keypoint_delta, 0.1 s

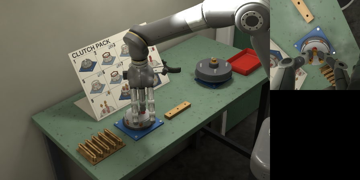R -28 798 1112, 0 100 0, 4 0 -100, 10, tips 0 -18 176, 30 124 157, 0 15 178, -30 124 157. Base. Camera 897, -4 55 84, 100 7 0

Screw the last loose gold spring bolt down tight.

R500500499508501489491501511t500503499i500499500m500495498r500499501 B500500500
